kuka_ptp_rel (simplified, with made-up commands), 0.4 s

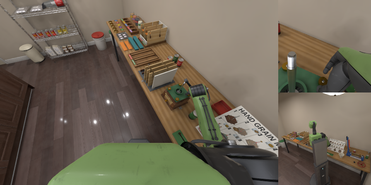R joints 3 31 111 -88 78, 487 -380 140, 24 10 -96, 38 -92 0, 19, tips 15 23 124, 15 71 125, 6 44 74, -10 40 66. Torso joints 855. Base. Head 0 58. Camera 119 0 736, 53 0 -85, 0 -100 0

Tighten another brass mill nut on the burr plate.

PTP_REL {A1 3.99, A2 0.24, A3 1.72, A4 -7.98, A5 -6.68}
GRIP(18.7)
